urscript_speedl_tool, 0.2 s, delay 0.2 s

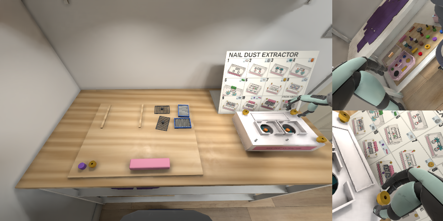R 583 428 369, -1 100 0, -42 0 91, 33, tips 13 16 104, 20 62 105, 5 63 105. L -332 840 -104, 0 100 0, 0 0 -100, 81, tips 13 10 103, 18 -89 104, 3 -89 105. Base. Head 0 38. Camera 1310, 0 75 66, 100 0 0

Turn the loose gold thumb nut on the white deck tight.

speedl(in_tool([0.000, 0.000, 0.000, 0.00, 0.00, 0.00]), a=5) # right
rq_move(191) # right
set_thumb([0.001, 0.012, 0.000]) # right
set_index([0.000, -0.017, 0.000]) # right
set_middle([0.000, -0.018, 0.000]) # right
speedl(in_tool([0.000, 0.000, 0.000, 0.00, 0.00, 0.00]), a=5) # left
rq_move(0) # left
set_thumb([0.000, 0.000, 0.000]) # left
set_index([0.000, 0.000, 0.000]) # left
set_middle([0.000, 0.000, 0.000]) # left
set_base([0.000, 0.000, 0.00])
set_head([0.00, 0.00])
